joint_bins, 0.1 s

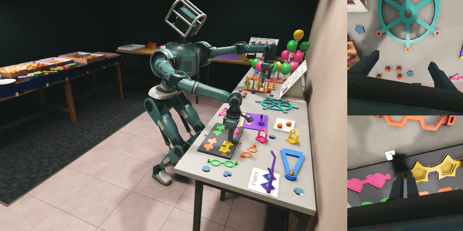R joints 86 36 -98 56 -87 80 6, 595 -313 740, 0 0 -100, 25 -97 0, 9. L joints 97 58 -88 86 93 -98 28, 501 360 883, 0 0 -100, 0 -100 0, 110. Torso joints 248. Base. Camera 1036 -1296 1349, -58 70 -42, 77 64 1

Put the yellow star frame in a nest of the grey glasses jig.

127 128 128 128 128 127 128 1 128 128 128 128 128 128 128 255 128 128 128 128
